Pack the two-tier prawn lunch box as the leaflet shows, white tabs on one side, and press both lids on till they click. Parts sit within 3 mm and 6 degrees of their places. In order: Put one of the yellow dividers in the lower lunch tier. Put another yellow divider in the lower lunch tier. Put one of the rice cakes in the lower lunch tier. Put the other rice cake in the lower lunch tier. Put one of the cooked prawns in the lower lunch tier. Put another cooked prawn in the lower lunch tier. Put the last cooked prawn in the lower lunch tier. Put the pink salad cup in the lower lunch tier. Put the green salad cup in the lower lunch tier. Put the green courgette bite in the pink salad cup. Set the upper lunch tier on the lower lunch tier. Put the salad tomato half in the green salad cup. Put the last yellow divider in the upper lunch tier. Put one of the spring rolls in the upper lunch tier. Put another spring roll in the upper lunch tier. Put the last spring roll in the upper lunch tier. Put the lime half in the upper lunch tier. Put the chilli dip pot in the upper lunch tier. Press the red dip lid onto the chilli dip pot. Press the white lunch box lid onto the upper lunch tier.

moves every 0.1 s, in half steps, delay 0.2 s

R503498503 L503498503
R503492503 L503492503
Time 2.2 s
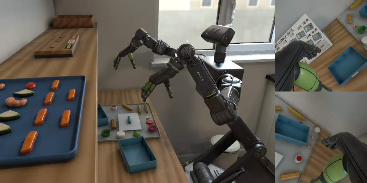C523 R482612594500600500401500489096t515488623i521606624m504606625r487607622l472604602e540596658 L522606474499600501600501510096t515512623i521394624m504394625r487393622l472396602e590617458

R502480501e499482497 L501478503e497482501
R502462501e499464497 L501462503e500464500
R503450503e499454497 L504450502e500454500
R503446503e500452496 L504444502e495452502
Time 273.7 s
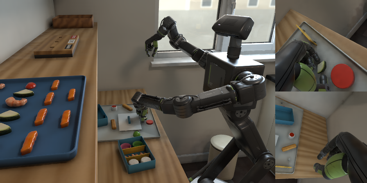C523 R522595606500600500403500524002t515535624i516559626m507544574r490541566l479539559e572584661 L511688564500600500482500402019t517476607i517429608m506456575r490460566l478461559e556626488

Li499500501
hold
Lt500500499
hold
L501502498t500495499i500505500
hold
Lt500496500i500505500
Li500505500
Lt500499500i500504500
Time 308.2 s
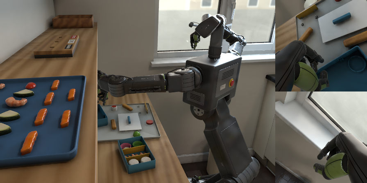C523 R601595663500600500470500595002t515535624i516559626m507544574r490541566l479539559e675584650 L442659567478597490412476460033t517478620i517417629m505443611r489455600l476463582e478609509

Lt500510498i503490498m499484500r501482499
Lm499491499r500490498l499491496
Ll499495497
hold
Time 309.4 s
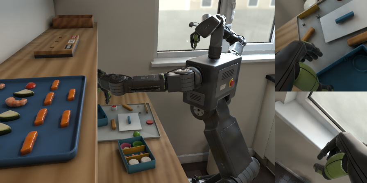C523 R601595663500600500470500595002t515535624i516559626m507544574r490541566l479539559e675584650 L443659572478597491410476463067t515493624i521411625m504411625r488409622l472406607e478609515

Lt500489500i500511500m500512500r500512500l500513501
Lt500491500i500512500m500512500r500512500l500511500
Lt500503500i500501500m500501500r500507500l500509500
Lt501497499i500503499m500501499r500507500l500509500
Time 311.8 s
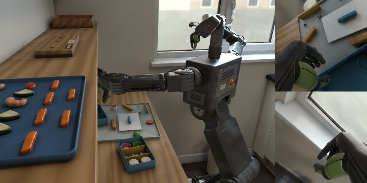C523 R601595663500600500470500595002t515535624i516559626m507544574r490541566l479539559e675584650 L443659574478597491410476464026t515474624i521433625m504433625r488432622l472430610e478609516

L515534478500496500500
L518548471500494500500
L518554471500494500500
L514550480
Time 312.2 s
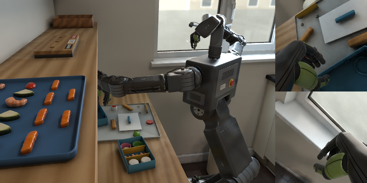C523 R601595663500600500470500595002t515535624i516559626m507544574r490541566l479539559e675584650 L446666570478597490411476462026t515474624i521433625m504433625r488432622l472430610e478612510

L508542491
L504532495
L502522499
L502510499
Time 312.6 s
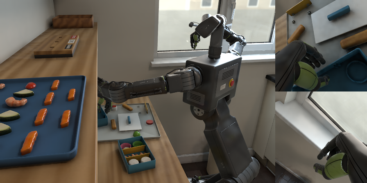C523 R601595663500600500470500595002t515535624i516559626m507544574r490541566l479539559e675584650 L448676567478597490411476460026t515474624i521433625m504433625r488432622l472430610e479617507

hold
hold
Lt500495500i500504500m500504500r500505500l500506500
hold
Lt500495500i500504500m500504500r500505500l501506499
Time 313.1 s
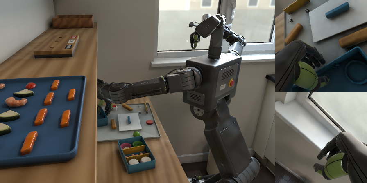C523 R601595663500600500470500595002t515535624i516559626m507544574r490541566l479539559e675584650 L448678567478597490411476460026t515474624i521433625m504433625r488432622l472430610e479617507

Lt500496500i500504500m500504500r500505500l501507499
Lt500496500i500504500m500504500r500505500
Lt500496500i500504500m500504500r500505500l500504500
Lt500496500i500505500m500504500r500505500l500504500
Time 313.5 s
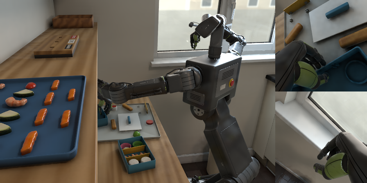C523 R601595663500600500470500595002t515535624i516559626m507544574r490541566l479539559e675584650 L448678567478597490411476460014t515467624i521438625m504438625r488439622l473439609e479617507

Lt500496500i500505500m500504500r500505500l500504500
Lt500496500i500505500m500504500r500506500l500504500
Lt500495500i500505500m500504500l500503500
Lt500497500i500505500m500504500r500500499
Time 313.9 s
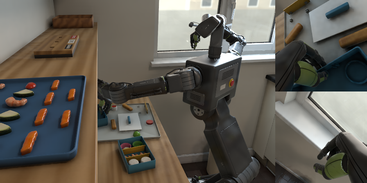C523 R601595663500600500470500595002t515535624i516559626m507544574r490541566l479539559e675584650 L448678567478597490411476460004t515463624i521444625m504443625r488445622l472444609e479617507

Lt500500499i500501499m500505500
Lt501486495i499507497m500502499r500503499l500503500
Lt503473489i499512494m500504497r500502499
Lt504464482i499517492m501507495r501504499
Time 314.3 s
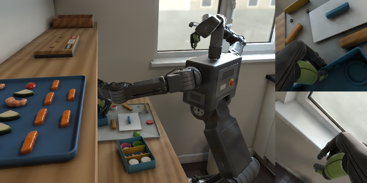C523 R602595663500600500470500595002t515535624i516559626m507544574r490541566l479539559e675584650 L448678567478597490411476460001t515463625i521447626m504447626r488446621l472447609e479617507

Lt504466483r501504498
Lt504468484i500518492
hold
Lt506468483i502519491
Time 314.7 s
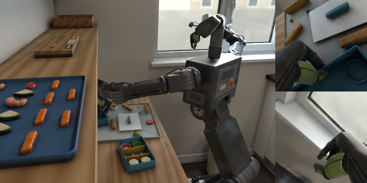C523 R601595663500600500470500595002t515535624i516559626m507544574r490541566l479539559e675584650 L448678567478597490411476460000t514459624i517447625m505447624r488448621l472449609e479617507

L502496499
L502490499
L501482497t503468483i497518491r500502499
L502466499
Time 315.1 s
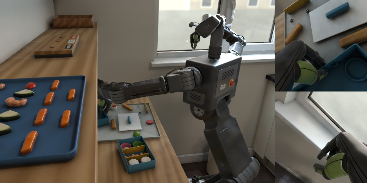C523 R601595663500600500470500595002t515535624i516559626m507544574r490541566l479539559e675584650 L448678567478597490411476460000t517459624i523447625m505447624r488448621l472449609e479617507

L502454499e496476498
L502448499i499520491
L502452499
L502470499
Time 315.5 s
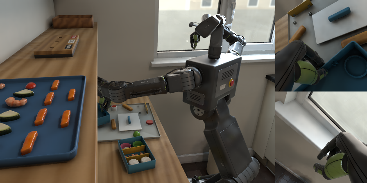C523 R601595663500600500470500595002t515535624i516559626m507544574r490541566l479539559e675584650 L447670567478597490411476460000t516458624i519445625m505447624r488449620l472449609e479613506

Lt501469484i496519491
hold
hold
L502468499501498502500
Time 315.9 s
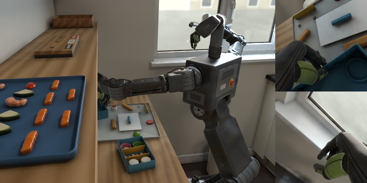C523 R601595663500600500470500595002t515535624i516559626m507544574r490541566l479539559e675584650 L447666567478597490411476460000t517459624i524447626m505447624r488448621l472449609e478612506

L503440498501494502500
L510434497500484500500
L517446493501472497500
L517456490501464497500
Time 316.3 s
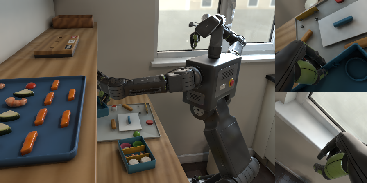C523 R601595663500600500470500595002t515535624i516559626m507544574r490541566l479539559e675584650 L447660567478597490412476458000t517459624i522446626m505447624r488448621l472449609e478610505

L517462490502462499500
L518464492502464499500
L518462492503464498500
L517462493503464498500e505484465
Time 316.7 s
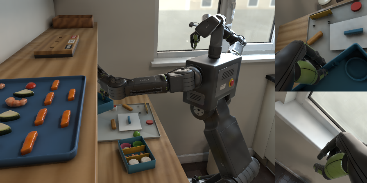C523 R601595663500600500470500595002t515535624i516559626m507544574r490541566l479539559e675584650 L451649565484598486427479435000t517459624i522446626m505447624r488448621l472449609e479607496

L517464490501464497500
L517464490502464499500
L518462492503464498500
L518462492503464498500
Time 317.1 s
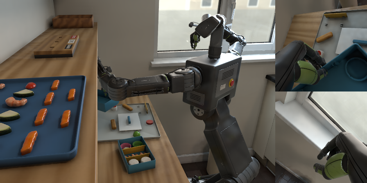C523 R601595663500600500470500595002t515535624i516559626m507544574r490541566l479539559e675584650 L455643564490598485444481419000t517459624i522446626m505447624r488448621l472449609e480605490

L517464490502464499500
L517464490503464501500
L517462490503464501500
L517462490503464501500
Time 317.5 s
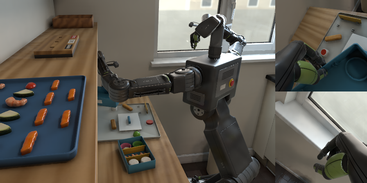C523 R601595663500600500470500595002t515535624i516559626m507544574r490541566l479539559e675584650 L459634562496599485471485405000t517459624i522446626m505447624r488448621l472449609e482602481

L518462492503464498500
L518464492503464498500t501469484i497520490r501503499
L520464491503464501500
L519464489503462501500
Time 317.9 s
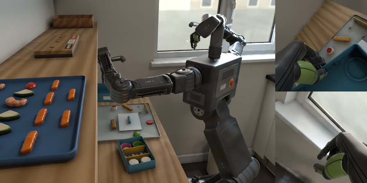C523 R601595663500600500470500595002t515535624i516559626m507544574r490541566l479539559e675584650 L463627560500599488498488401000t517459624i522446626m505447624r488448621l472449609e485600475

L519464489503462501500
L517462490501464502500
L518462492501464502500
L518462492503464501500
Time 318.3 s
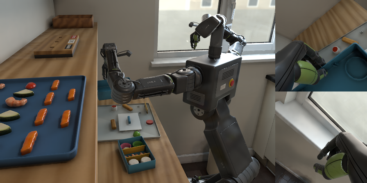C523 R601595663500600500470500595002t515535624i516559626m507544574r490541566l479539559e675584650 L466619558503600491526491404000t516459624i521446625m505447624r488449621l472449609e486599471

L519464489504464502500
L519464489504464502500
L519464489501464502500
L518462492501464502500e496482509
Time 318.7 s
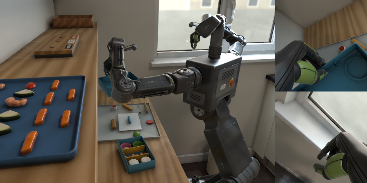C523 R601595663500600500470500595002t515535624i516559626m507544574r490541566l479539559e675584650 L470612556503600495551494414000t516459624i521446625m505447624r488449621l472449609e487597470

L518462492502464503500e494484513
L520462491502464503500e491484521
L520464491501462502500
L520464491501464502500
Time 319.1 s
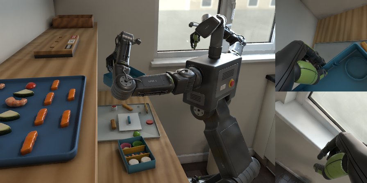C523 R601595663500600500470500595002t515535624i516559625m507544574r490541566l479539559e675584650 L474604555502600498573497432000t516459624i521446625m505447624r488449621l472449609e486594473

L519464489501466502500
L518468492501468502500e494472522
L515474494499474503500e497470515
L509484495498486501500t501469484m500506497e498484508
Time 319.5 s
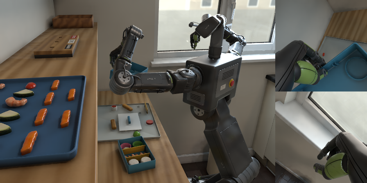C523 R601595663500600500470500595002t515535624i516559626m507544574r490541566l479539559e675584650 L477597553501600500589499454000t516459624i521446625m505447624r488449621l472449609e484589479

hold
hold
hold
R501528497
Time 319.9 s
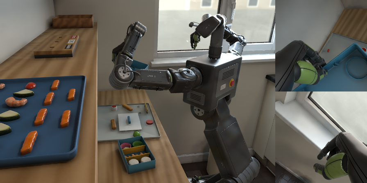C523 R602595663500600500470500595002t515535624i516559626m507544574r490541566l479539559e675584650 L479594552500600500593500462000t516459624i521446625m505447624r488449621l472449609e484587480

R503562498
R504588500
R503600501 L504496500502500499500
R502604499
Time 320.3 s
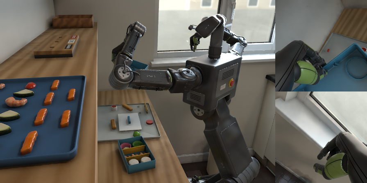C523 R601604663500600500470500595002t515535624i516559626m507544574r490541566l479539559e679590649 L479595552500600500593500462000t516459624i521446625m505447624r488449621l472449609e484587480

R501606497
R501606497
R502606499
R504604500
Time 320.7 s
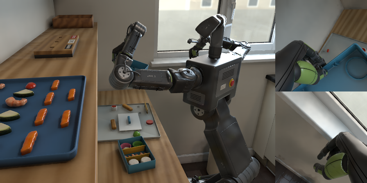C523 R601625663500600500470500595002t515535624i516559626m507544574r490541566l479539559e684595646 L479594553500600500593500462000t516459624i521446625m505447624r488449621l472449609e484587480

R503604498
R502606499
R502604499502500499500
R502590499
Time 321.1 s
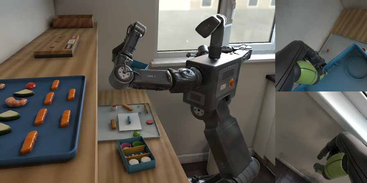C523 R602648663500600499470500595002t515535624i516559625m507544574r490541566l479539559e687600644 L479595553500600500593500462000t516459624i521446625m505447624r488449621l472449609e484587480

R502572499e490508510
R502540499
L501496497
R503498498
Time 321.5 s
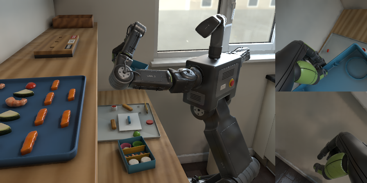C523 R601670663500600500469500595002t515535624i516559625m507544574r490541566l479539559e684604646 L479595553500600500593500462000t516459624i521446625m505447624r488449621l472449609e484587480

Li498521490m500505498r500502499
hold
hold
hold
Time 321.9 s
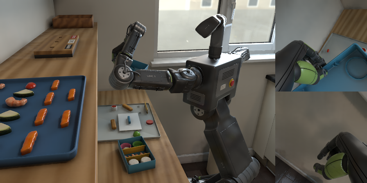C523 R602670663500600500470500595002t515535624i516559625m507544574r490541566l479539559e684604646 L479594552500600500593500462000t516459624i521446625m505447624r488449621l472449609e484587480

R500496500
hold
hold
hold
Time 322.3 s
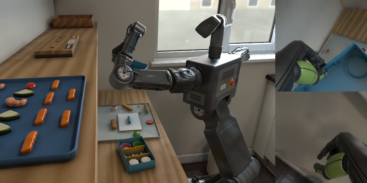C523 R601670663500600500470500595002t515535624i516559625m507544574r490541566l479539559e684604646 L479594553500600500593500462000t516459624i520446626m505447624r488449621l472449609e484587480

B500500502
B501499507
B502498515
B502497523
B503496531
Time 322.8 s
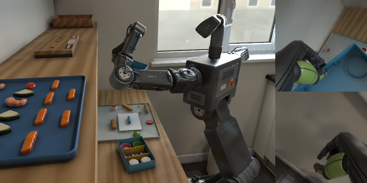C523 R600670663500600500468500595002t515535624i516559625m507544574r490541566l479539559e683604647 L479594551500600500593500463000t516459624i520446626m505447624r488449621l472449609e484587479

B504495538
B505495545
B505494552
B506493558
